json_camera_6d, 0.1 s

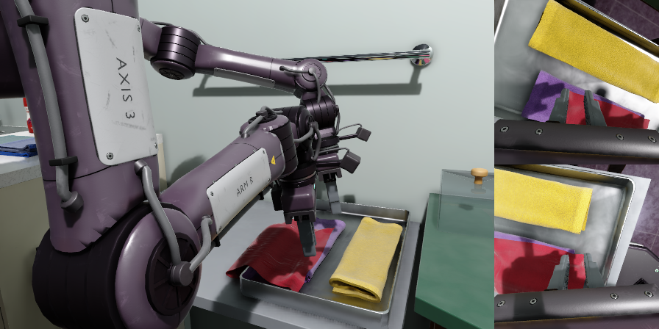R 107 137 633, 21 92 32, -19 36 -91, 22. L 193 92 803, 22 97 13, -15 16 -98, 22. Base. Camera 1104, -4 -97 -25
{"right": {"position": [0.107, 0.137, 0.633], "rotation": [0.959, -0.134, -0.250, -0.188, 0.362, -0.913], "gripper": 0.022}, "left": {"position": [0.193, 0.092, 0.803], "rotation": [0.965, -0.192, -0.181, -0.151, 0.163, -0.975], "gripper": 0.022}, "base": [0.000, 0.000, 0.000]}

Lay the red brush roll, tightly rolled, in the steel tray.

{"right": {"position": [0.106, 0.137, 0.635], "rotation": [0.979, -0.167, -0.120, -0.059, 0.331, -0.942], "gripper": 0.019}, "left": {"position": [0.192, 0.091, 0.806], "rotation": [0.978, -0.203, -0.051, -0.021, 0.149, -0.989], "gripper": 0.020}, "base": [0.000, 0.000, 0.000]}
